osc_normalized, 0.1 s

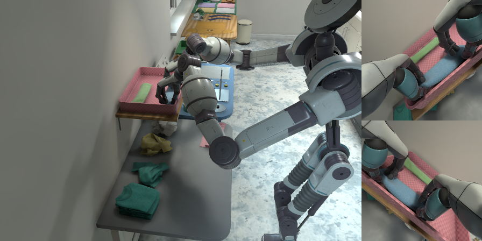R 723 -195 1120, -1 -1 -100, 99 16 -1, 16, tips 21 39 153, 30 76 154, 6 76 154. L 726 -34 1111, -1 1 -100, -98 18 2, 16, tips 21 -40 153, 30 -76 155, 6 -76 154. Base. Camera 456 1285 1892, 13 -82 -56, -99 -15 -1

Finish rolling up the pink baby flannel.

[-0.002, 0.001, 0.009, 0.004, 0.031, 0.000, 0.71, 0.000, 0.000, 0.000, 0.000, 0.000, 0.000, 0.000, 0.000, 0.000, -0.001, 0.000, 0.011, 0.002, 0.032, -0.001, 0.71, 0.000, 0.000, 0.000, 0.000, 0.000, 0.000, 0.000, 0.000, 0.000, 0.000, 0.000, 0.000]
